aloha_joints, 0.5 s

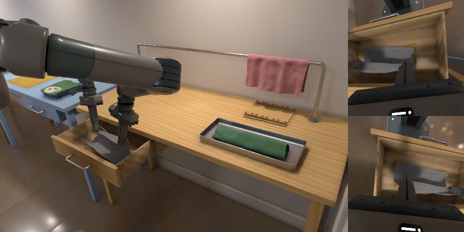R joints 66 32 -105 100 79 -62 70, 474 -101 772, -20 18 -96, 4 98 18, 2. L joints 81 26 -126 96 -86 46 -115, 497 109 775, -20 -18 -96, -2 98 -18, 2. Torso joints 806. Base. Camera -131 -908 1419, 68 55 -48, 59 -80 -8
[1.413, 0.455, -2.194, 1.673, -1.499, 0.798, -2.003, 0.02, 1.160, 0.554, -1.824, 1.741, 1.382, -1.077, 1.227, 0.02, 0.806, 0.000, 0.000, 0.000]

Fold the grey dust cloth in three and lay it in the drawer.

[1.313, 0.476, -2.187, 1.735, -1.689, 0.774, -1.862, 0.03, 1.086, 0.560, -1.860, 1.783, 1.270, -1.031, 1.304, 0.03, 0.807, 0.000, 0.000, 0.000]
